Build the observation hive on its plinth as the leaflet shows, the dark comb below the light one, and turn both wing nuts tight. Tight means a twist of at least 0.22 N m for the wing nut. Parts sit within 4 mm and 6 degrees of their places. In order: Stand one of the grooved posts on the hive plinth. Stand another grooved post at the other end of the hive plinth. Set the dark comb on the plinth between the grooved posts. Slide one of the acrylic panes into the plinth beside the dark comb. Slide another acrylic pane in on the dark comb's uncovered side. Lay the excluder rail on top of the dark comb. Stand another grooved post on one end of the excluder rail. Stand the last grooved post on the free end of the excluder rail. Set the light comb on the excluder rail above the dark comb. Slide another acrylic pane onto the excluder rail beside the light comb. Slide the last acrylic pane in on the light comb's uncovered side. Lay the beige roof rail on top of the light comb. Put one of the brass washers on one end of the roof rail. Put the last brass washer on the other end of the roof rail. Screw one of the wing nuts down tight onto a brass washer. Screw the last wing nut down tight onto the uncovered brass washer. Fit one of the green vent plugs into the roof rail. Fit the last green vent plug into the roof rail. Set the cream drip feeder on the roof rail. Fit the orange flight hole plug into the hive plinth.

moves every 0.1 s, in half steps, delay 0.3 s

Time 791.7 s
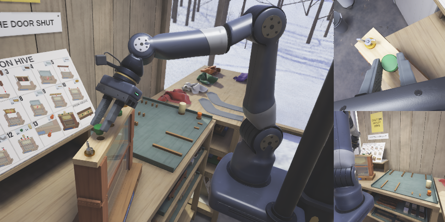C526 R468577375463578449419500559027e571509420

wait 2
R502504501501500498500
R504510499
R504512499
R502510501
R501510503
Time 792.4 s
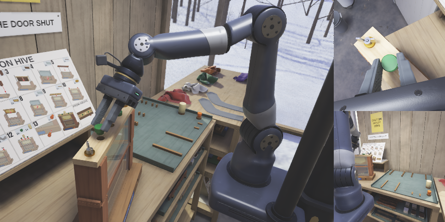C526 R469578376463578449419500559027e571509420

R501510503
R502512501
R502512501
R502510501
R502506501
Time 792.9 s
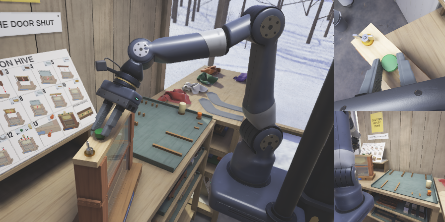C526 R469581376464578449419501559027e570509419

hold
hold
R502502501501500498515
hold
hold
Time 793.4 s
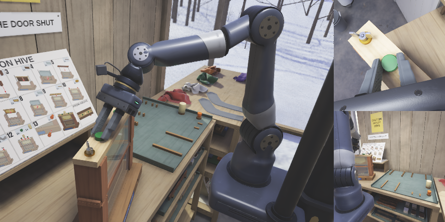C526 R469583376463578449419500559027e569509419

hold
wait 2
R501482503
R501462503
R502448505500506500500
R504446512503514499500
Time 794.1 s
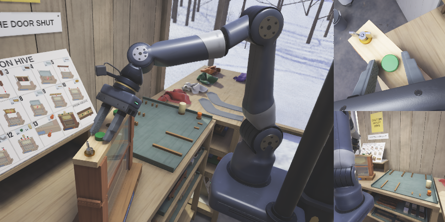C526 R469584375464578449419501559041e569510419

R511452536503522497500
R519466562504532495517
R528484595506542494500
R538500617507548492500
R541512625508550490500
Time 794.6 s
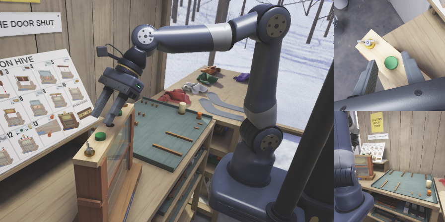C526 R469572379460580454425501567042e575508420

R541520625506548489500
R542524627506548489500
R543524625504548489500
R543522625504548489500
R543524625502548488500
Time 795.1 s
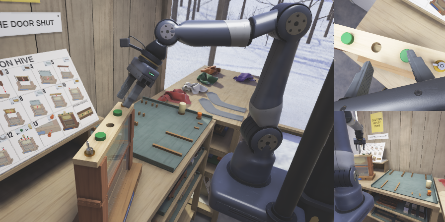C526 R479572409452585479461501592059e590506424

R545524626500548487500
R545524626500548487500
R546526624500550487500
R546530622500548489500
R546532622498548489500
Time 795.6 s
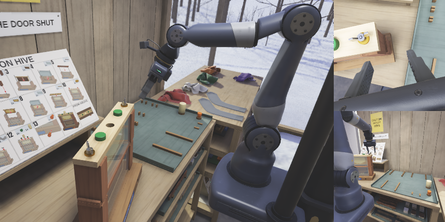C526 R491578443457590501505502600059e596506423

R546534622496548488500
R544536617495548490500
R545540615495548490500
R546544616495548490500
R545546615494548492500
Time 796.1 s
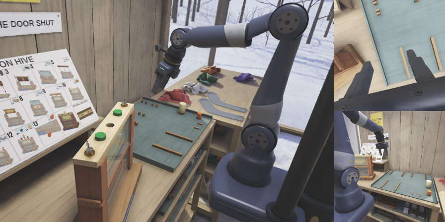C526 R503586476471594515549501587059e590506427

R543548613492548493500
R544550611492546493500
R542550610492546493500
R542552610491548495500
R543550608491546497500
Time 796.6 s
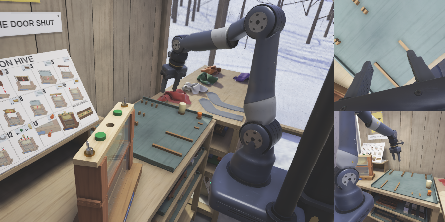C526 R515598507486597518582501557059e578509441

R544550611491546497500
R541550607492546499500
R540550605492546499500
R540550605489548500500
R540550603491546501500
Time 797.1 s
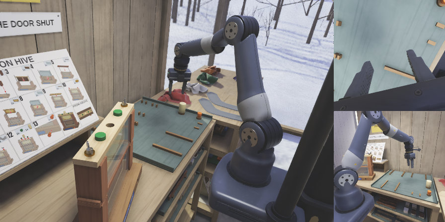C526 R527611537498599512599500515059e569519464

R537552595493542502500
R530550583492540504500
R522542559495530502500
R514530532497518501500
R504514512
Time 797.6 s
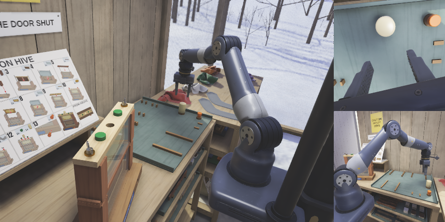C526 R537625566501600503596500472059e568540490

R501504503500502500500
R501498498
hold
hold
hold
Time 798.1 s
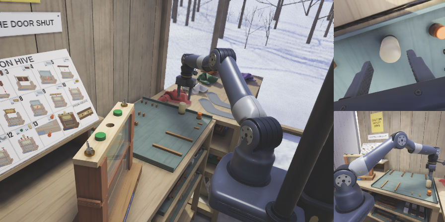C526 R540633575500600499590499457059e568552499

R501498496
R500498494
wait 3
R501514498
R501534498
R501554498
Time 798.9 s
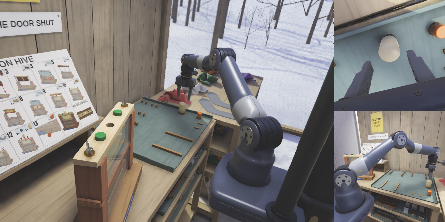C526 R540633574500600499590499457059e568551498

R501562498
R501548498
R501530498
R501510498
hold
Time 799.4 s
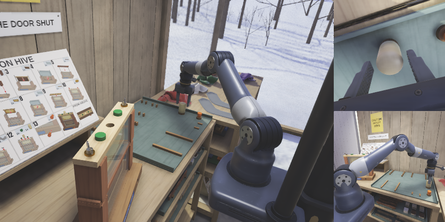C526 R540645574501600499590499457059e567556500

hold
R503498499500500500460
R503498499500500500460
R501498498502500501460
R501498498502500501460
R501498498500500500460
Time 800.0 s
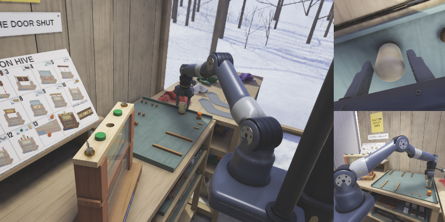C526 R540648574500600499590499457057e567557501

hold
hold
hold
R501484498
R501468498
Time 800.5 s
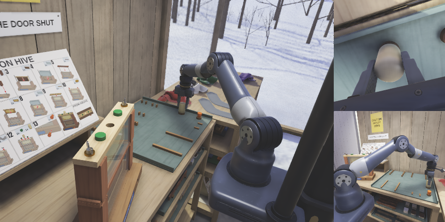C526 R540648574500600499590499457041e567557501

R501458498
R502458494
R498462480
R496462463500498500500
R493452436500496500500
R489440411500496500500
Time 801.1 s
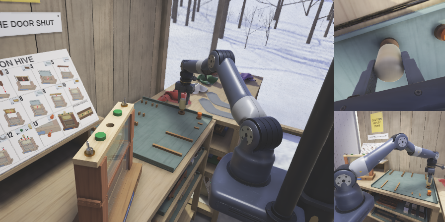C526 R540640574500600499590499457041e568553499

R487436398500496500500
R488434394498496499500
R488432390498494499500
R486434389
R488434390498496499500
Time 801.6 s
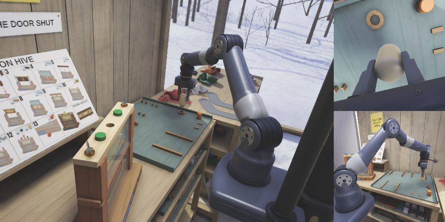C526 R538627556500600500591500460041e569534484

R488434390498494499500
R488434390499494502500
R486434389499496502500
R485434391498496499500
R484436393498494499500
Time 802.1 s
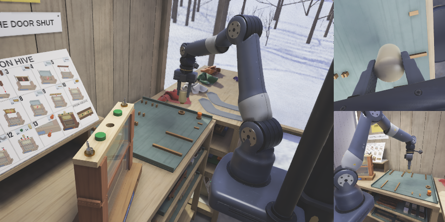C526 R534609526501600500593499464041e574516459

R483438390498494499500
R479440389498494499500
R472444391498494499500
R466448391498496499500
R459452388498494499500
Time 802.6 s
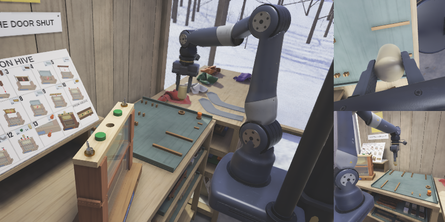C526 R530591496500600501595500469041e584507436

R453458391497494501500
R446464392497494501500
R440466392498494499500
R434472392498494499500
R431478395497494501500
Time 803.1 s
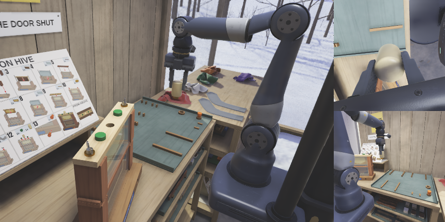C526 R520578466501600501597499474041e593506425

R428482397497494501500
R425484400500494500500
R423484399500492500500
R424484397497492501500
R424486395497494501500
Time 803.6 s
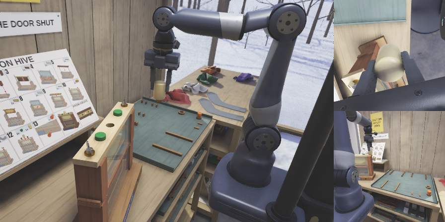C526 R502571437501600500598499480041e585506425

R426486398499494502500
R431490406500494500500
R438492417498494499500
R457500442
R475506464499498502500
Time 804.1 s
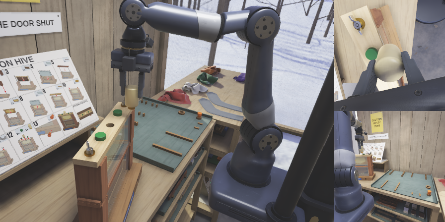C526 R482567409501600501599499486041e566511420

R491514484
R499522497
R502516501
hold
hold
